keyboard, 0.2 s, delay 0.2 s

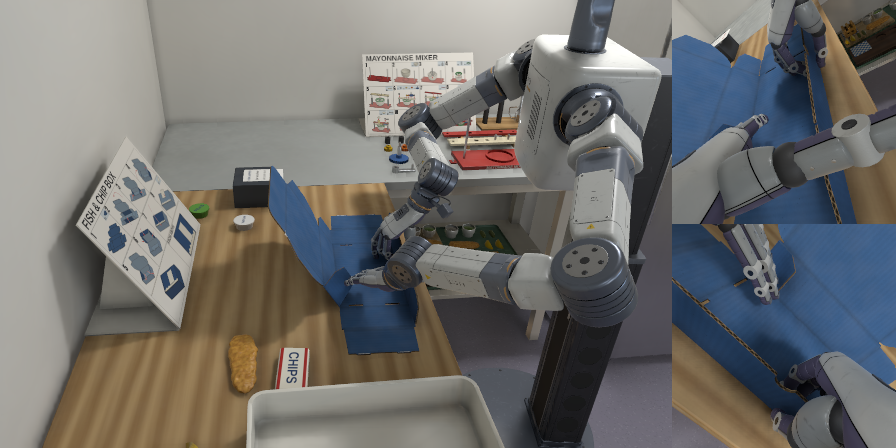R 164 778 1143, 12 99 5, -98 13 -18, 0, tips 18 48 121, 24 61 122, 5 59 120, -12 100 122, -28 99 105. L 113 775 942, 0 100 0, 43 0 -90, 96, tips 122 -1 32, 27 -143 97, 4 -153 102, -18 -145 98, -40 -123 85. Base. Camera 797, 1 51 86, 100 -1 0

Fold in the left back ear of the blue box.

L> d21 r28 s25 k4 q1 l2
